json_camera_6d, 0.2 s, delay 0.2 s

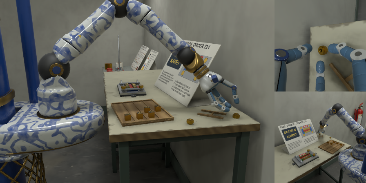R 353 50 953, 63 76 -12, -62 59 51, 36, tips 0 -26 147, 23 13 146, -23 13 147. Base. Camera 359, -2 -96 -26
{"arm": {"position": [0.353, 0.050, 0.953], "rotation": [-0.458, 0.252, -0.852, -0.622, 0.594, 0.510], "gripper": 0.036, "thumb": [0.000, -0.026, 0.147], "index": [0.023, 0.013, 0.146], "middle": [-0.023, 0.013, 0.147]}, "base": [0.000, 0.000, 0.000]}

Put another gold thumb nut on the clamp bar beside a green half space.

{"arm": {"position": [0.366, 0.061, 0.963], "rotation": [-0.407, 0.242, -0.881, -0.556, 0.699, 0.449], "gripper": 0.037, "thumb": [0.000, -0.026, 0.147], "index": [0.023, 0.013, 0.146], "middle": [-0.023, 0.013, 0.147]}, "base": [0.000, 0.000, 0.000]}
